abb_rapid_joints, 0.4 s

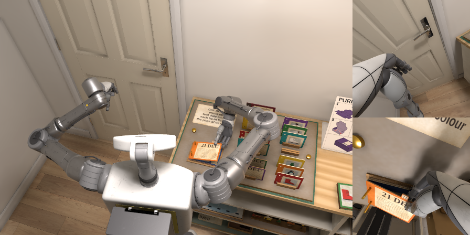R joints 74 49 -90 80 127 -92 67, 516 -217 73, -90 39 -17, 8 -24 -97, 1, tips 17 42 134, 24 60 136, 6 59 136, -11 60 131. L joints 39 68 -18 131 60 -94 55, 585 336 290, 0 0 -100, -100 0 0, 104, tips 9 10 133, 25 -112 135, 7 -113 135, -11 -113 131. Torso joints 717. Base. Camera -467 -243 1523, 61 14 -78, 15 -99 -6
T_ROB_R: MoveAbsJ [74.2,49.4,-90.2,80.0,127.2,-92.2,67.4], vmax, fine, tool0;
T_ROB_R: g_MoveTo 1.4;
T_ROB_R: Set_thumb [17.1,42.0,134.2];
T_ROB_R: Set_index [24.3,59.9,136.5];
T_ROB_R: Set_middle [6.0,59.3,135.8];
T_ROB_R: Set_ring [-11.4,60.5,131.0];
T_ROB_L: MoveAbsJ [39.1,68.3,-18.5,130.7,59.8,-94.0,54.8], vmax, fine, tool0;
T_ROB_L: g_MoveTo 103.7;
T_ROB_L: Set_thumb [8.8,9.9,133.1];
T_ROB_L: Set_index [24.9,-112.5,134.8];
T_ROB_L: Set_middle [6.5,-112.5,135.3];
T_ROB_L: Set_ring [-11.4,-113.2,131.3];
Set_torso [717.2];
Set_base [0.0,0.0,0.0];

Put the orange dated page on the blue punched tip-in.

T_ROB_R: g_MoveTo 17.3;
T_ROB_R: Set_thumb [16.1,33.8,133.6];
T_ROB_R: Set_index [24.3,68.4,135.6];
T_ROB_R: Set_middle [6.0,67.8,134.9];
T_ROB_R: Set_ring [-11.5,69.1,130.9];
Set_base [0.0,-0.1,0.0];
